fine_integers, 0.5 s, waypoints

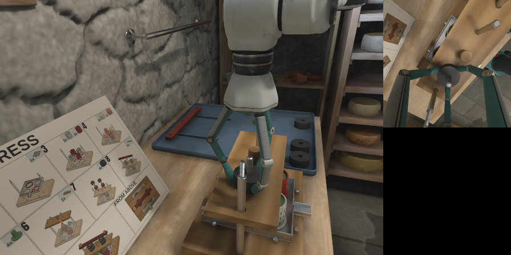R 571 222 152, 0 0 -100, -100 -2 0, 48, tips 0 -28 198, 28 17 199, -26 17 199. Base. Camera 531 621 453, 31 -85 -43, -95 -31 -6
57100,22187,15233,-22422,21977,1,4787,0,-2783,19847,2788,1656,19922,-2579,1675,19863,0,0,0

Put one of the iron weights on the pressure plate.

57127,22168,15612,-22421,21982,0,4977,0,-2895,19846,2889,1663,19923,-2736,1763,19879,1,-7,-1
